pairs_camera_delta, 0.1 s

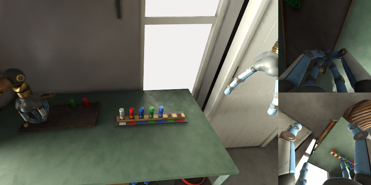R 498 1 577, 0 80 60, -99 -6 8, 195, tips 0 -110 179, 109 0 179, 0 109 179, -109 0 179. L -575 152 793, 1 79 61, 91 25 -34, 13, tips 0 17 178, 15 0 178, 0 -15 178, -17 1 178. Base. Camera 664, 0 -79 -61

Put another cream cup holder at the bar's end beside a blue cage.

R: position x=+0 y=+0 z=+0 rotation rx=+0.0 ry=-0.1 rz=+0.1 ring ring_x=+0 ring_y=+0 ring_z=+0 | L: position x=+49 y=-12 z=-4 rotation rx=-0.1 ry=+0.8 rz=+0.6 grip=-13 thumb thumb_x=+0 thumb_y=-8 thumb_z=-4 index index_x=-14 index_y=+0 index_z=-8 middle middle_x=+0 middle_y=+14 middle_z=-8 ring ring_x=+13 ring_y=+0 ring_z=-8 | base forward=+0 left=+0 turn_left=+0.0
